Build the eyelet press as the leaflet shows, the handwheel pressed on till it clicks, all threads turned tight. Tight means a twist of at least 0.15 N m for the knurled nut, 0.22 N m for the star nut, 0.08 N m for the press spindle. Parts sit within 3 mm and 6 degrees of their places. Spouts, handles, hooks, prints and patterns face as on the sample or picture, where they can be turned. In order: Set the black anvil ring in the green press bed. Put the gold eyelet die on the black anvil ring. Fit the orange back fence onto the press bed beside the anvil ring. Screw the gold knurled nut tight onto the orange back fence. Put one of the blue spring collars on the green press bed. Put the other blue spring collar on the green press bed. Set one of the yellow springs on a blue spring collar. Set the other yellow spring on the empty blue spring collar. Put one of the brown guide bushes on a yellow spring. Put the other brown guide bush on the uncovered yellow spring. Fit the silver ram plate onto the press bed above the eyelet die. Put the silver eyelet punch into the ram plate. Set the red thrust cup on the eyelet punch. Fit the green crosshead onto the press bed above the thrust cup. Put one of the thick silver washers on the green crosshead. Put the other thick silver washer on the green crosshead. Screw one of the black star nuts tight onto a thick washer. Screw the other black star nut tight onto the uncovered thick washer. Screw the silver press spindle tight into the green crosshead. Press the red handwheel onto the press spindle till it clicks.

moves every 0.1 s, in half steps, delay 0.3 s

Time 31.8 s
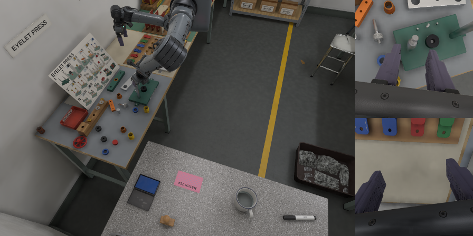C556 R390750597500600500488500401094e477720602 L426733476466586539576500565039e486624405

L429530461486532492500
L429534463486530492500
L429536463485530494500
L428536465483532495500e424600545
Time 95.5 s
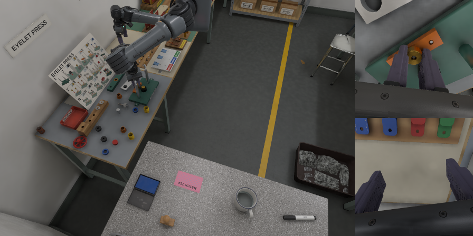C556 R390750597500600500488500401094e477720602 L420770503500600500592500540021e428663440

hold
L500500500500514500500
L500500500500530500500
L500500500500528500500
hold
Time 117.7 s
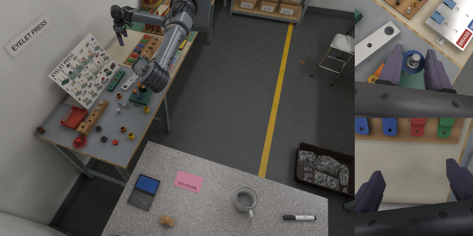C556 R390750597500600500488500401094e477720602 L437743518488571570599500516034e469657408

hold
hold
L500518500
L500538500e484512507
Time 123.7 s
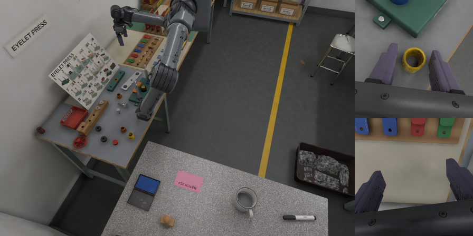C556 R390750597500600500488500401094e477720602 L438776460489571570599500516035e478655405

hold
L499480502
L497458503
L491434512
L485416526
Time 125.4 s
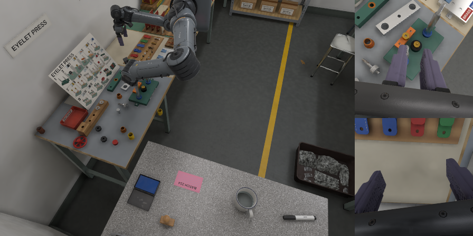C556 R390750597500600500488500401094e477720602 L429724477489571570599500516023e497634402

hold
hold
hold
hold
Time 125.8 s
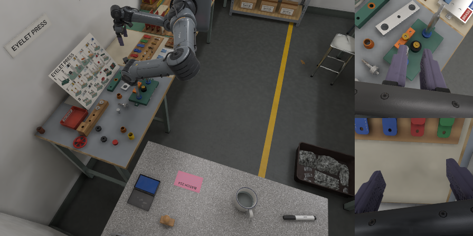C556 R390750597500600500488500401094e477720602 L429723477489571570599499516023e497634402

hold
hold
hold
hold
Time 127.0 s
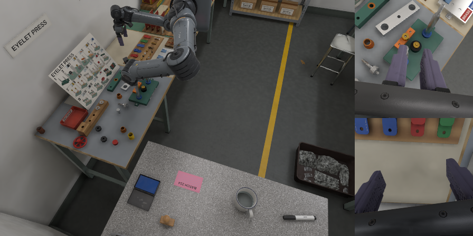C556 R390750597500600500488500401094e477720602 L429724477489571570599500516023e497634402

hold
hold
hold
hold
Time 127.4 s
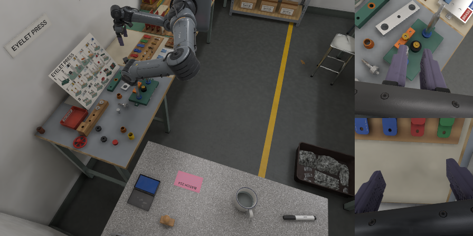C556 R390750597500600500488500401094e477720602 L429724477489571570599500516023e497634402

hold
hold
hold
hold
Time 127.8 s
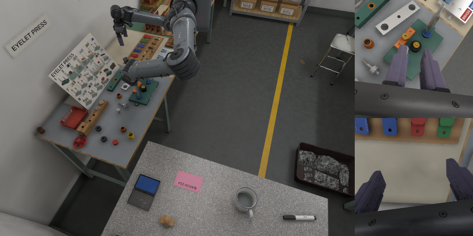C556 R390750597500600500488500401094e477720602 L429724477489571570599500516023e497634402

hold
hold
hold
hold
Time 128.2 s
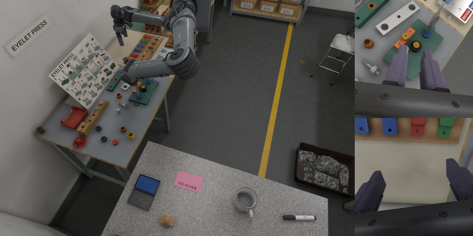C556 R390750597500600500488500401094e477720602 L429724477489571570599500516023e497634402

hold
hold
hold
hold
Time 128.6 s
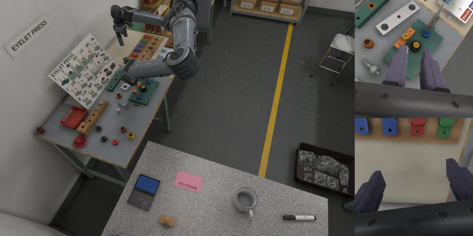C556 R390750597500600500488500401094e477720602 L429724477489571570599500516023e497634402

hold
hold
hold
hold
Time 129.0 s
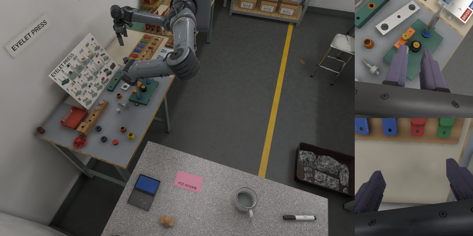C556 R390750597500600500488500401094e477720602 L429724477489571570599500516023e497634402

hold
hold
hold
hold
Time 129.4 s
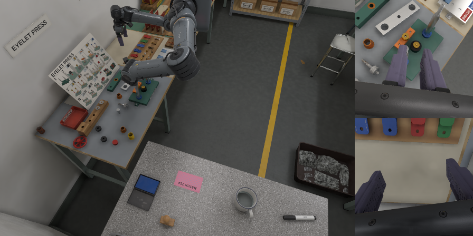C556 R390750597500600500488500401094e477720602 L429724477489571570599500516023e497634402

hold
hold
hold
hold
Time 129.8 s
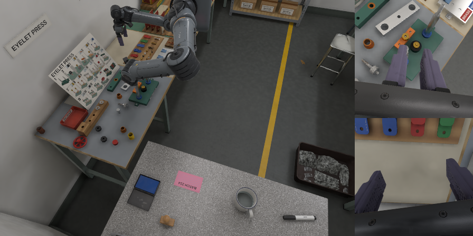C556 R390750597500600500488500401094e477720602 L429724477489571570599500516023e497634402

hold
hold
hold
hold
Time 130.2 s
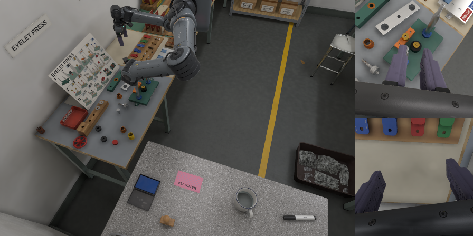C556 R390750597500600500488500401094e477720602 L429724477489571570599500516023e497634402

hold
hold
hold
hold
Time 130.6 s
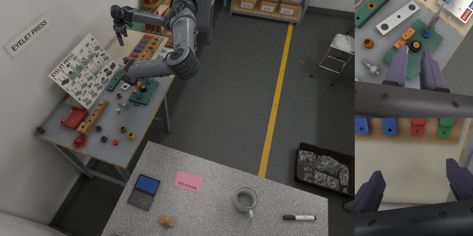C556 R390750597500600500488500401094e477720602 L429724477489571570599500516023e497634402

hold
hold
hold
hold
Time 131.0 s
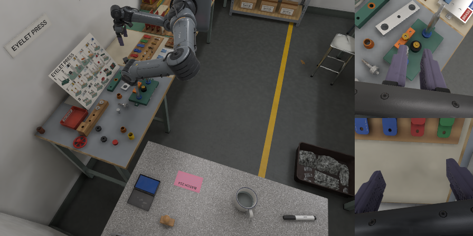C556 R390750597500600500488500401094e477720602 L429724477489571570599500516023e497634402

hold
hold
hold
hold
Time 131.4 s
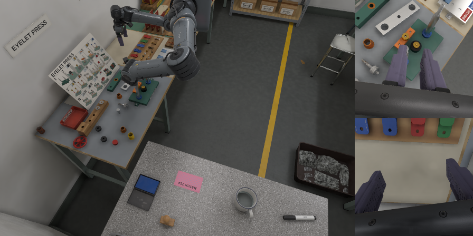C556 R390750597500600500488500401094e477720602 L429724477489571570599500516023e497634402

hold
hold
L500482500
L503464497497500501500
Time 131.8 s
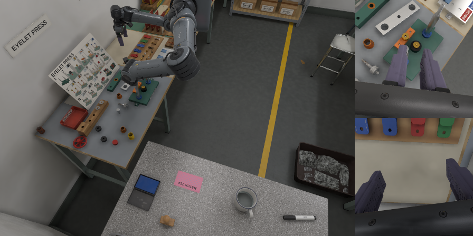C556 R390750597500600500488500401094e477720602 L429724477489571570599500516023e497634402

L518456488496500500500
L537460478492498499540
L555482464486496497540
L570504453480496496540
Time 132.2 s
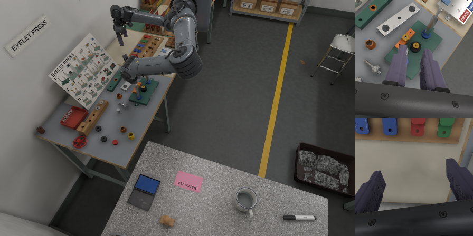C556 R390750597500600500488500401094e477720602 L430717476488572568599500516023e502631403

L580516445478498496540e566458524
L585520443478496496531e567458531
L585520443478496496500e566454535
L582520444479496494500
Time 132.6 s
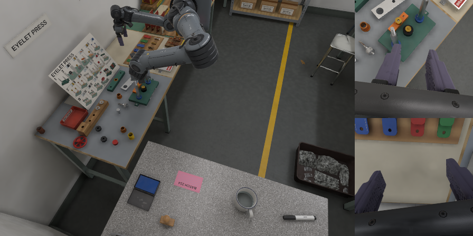C556 R390750597500600500488500401094e477720602 L445716466488581557598500519054e517621407

L563514456483498495500
L541508471488498497500
L532508478491498496500e525494514
L530508479493498497500e541526510
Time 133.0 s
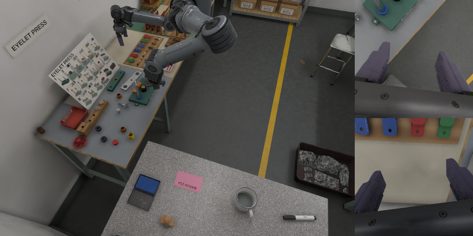C556 R390750597500600500488500401094e477720602 L462720454490589544598500522070e529612414

L529506477492500499500e567568511
L533508476490500498500e581606517
L540510475489498496500e580616525
L544510475489498496500e558580532
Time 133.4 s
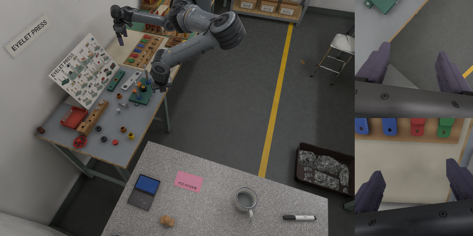C556 R390750597500600500488500401094e477720602 L469722449490592538597501523070e539618418

L538508474491498496500e536532527
L530506479493498497500e520492519
L516502487494500498500e510482508
Le502490501
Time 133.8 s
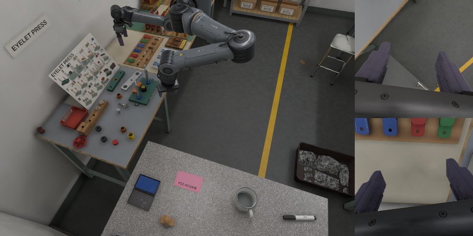C556 R390750597500600500488500401094e477720602 L478724444492595531597500525070e553635424

L500500500
hold
L500502500500500500460
L498512499500502500460e490490492
L497524501502504501460e480478486
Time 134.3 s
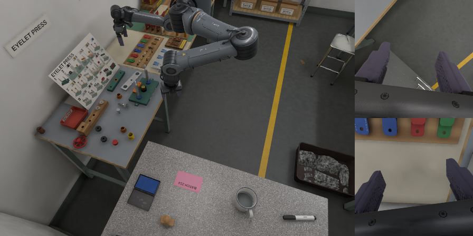C556 R390750597500600500488500401094e477720602 L480724442493596528597500525070e554633425

L497544501504506501500e468474477
L497562503504510501460e449478465
L497564503504512501460e446486462
L497554501504510501473e454502469
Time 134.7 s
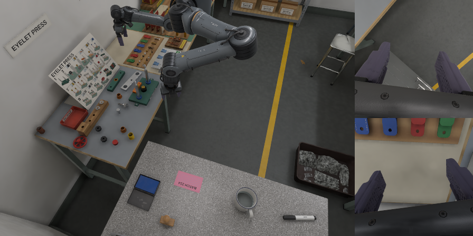C556 R390750597500600500488500401094e477720602 L480728442493595530597500522057e550629422

L500540500504508501500e468504479
L499528502e472500485
L499514502500502500500e482498491
Le493498497
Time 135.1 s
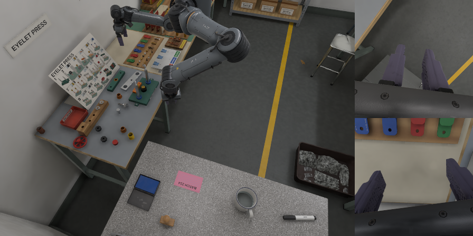C556 R390750597500600500488500401094e477720602 L479741443495594533599500515014e539628415

L500500500
L500500500
hold
B498500500
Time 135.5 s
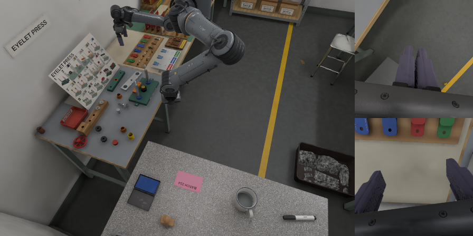C556 R390750597500600500488500401094e477720602 L479744443496594534599500513007e537628413

B492502500
B485503499
B479504499
B473505499
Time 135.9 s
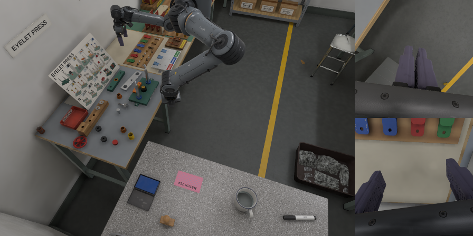C556 R391750597500600500488500401094e478720601 L480744443495594534599500513007e538628413

B467507499
B462508498
B457509498
B451509498
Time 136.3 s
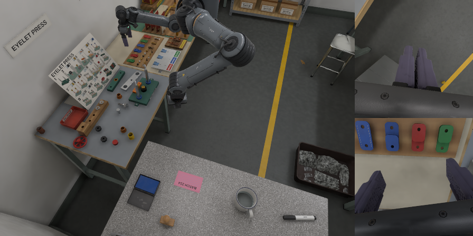C556 R402750593500600500487500401094e489720598 L491744439496594534599500513007e549628409

B447510498
B443511497
B439512497
B437513497
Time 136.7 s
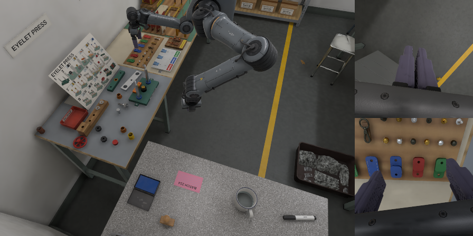C556 R423750587500600500487500401094e510720591 L511744432496594534599500512007e568628402

B435513497
B433514497
B431514497
B430514497
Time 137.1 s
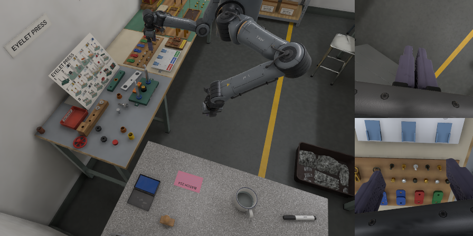C556 R451750579500600500486500401094e538720582 L537744423496594534599500511007e594628393

B430514497
B431514497
B432513497
B434513497
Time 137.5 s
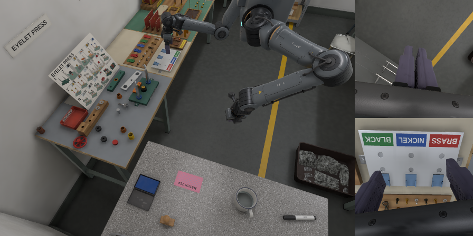C556 R481750569500600500485500401094e568720572 L566744413497594534599500510007e623628382

B436513497
B438512497
B442511497
B446511498
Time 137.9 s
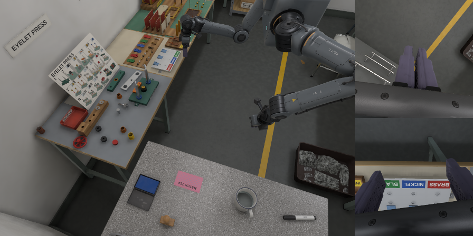C556 R510750560500600500484500401094e597720562 L593744403497594534600500509007e650628371

B450510498
B455509498
B460508498
B466507498
